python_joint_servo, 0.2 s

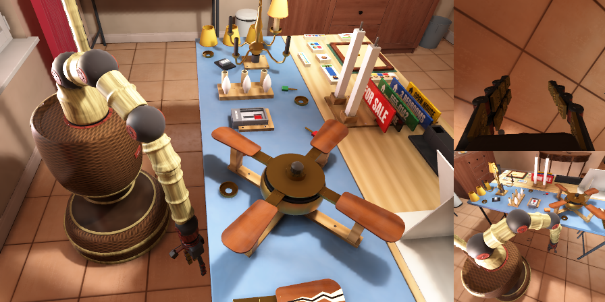R joints 33 66 38 62 5 5 -86, 520 -316 273, 11 -7 -99, 74 -66 13, 68. Torso joints 22. Base. Camera 709 -886 1530, -10 71 -70, 99 15 2
arm.servo_j([0.576, 1.160, 0.670, 1.086, 0.080, 0.087, -1.503])
arm.gripper.move(0.068)
torso.move(0.022)
base.move(0.000, 0.000, 0.000)

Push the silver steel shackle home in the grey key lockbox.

arm.servo_j([0.569, 1.255, 0.708, 0.965, 0.065, 0.045, -1.563])
